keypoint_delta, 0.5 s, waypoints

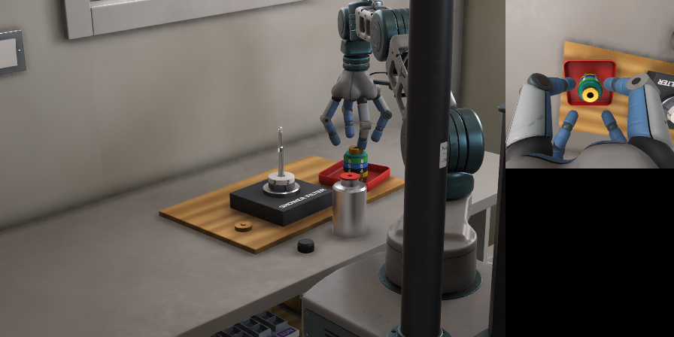R 216 583 1844, 0 100 -1, -98 0 -18, 72, tips 0 -46 157, 46 0 157, 0 46 157, -45 0 157. Base. Camera 702, -1 33 94, 100 3 0

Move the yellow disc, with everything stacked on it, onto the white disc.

R500558499504499500495499498t500500500i500500500m500500500r500500500 B500500500
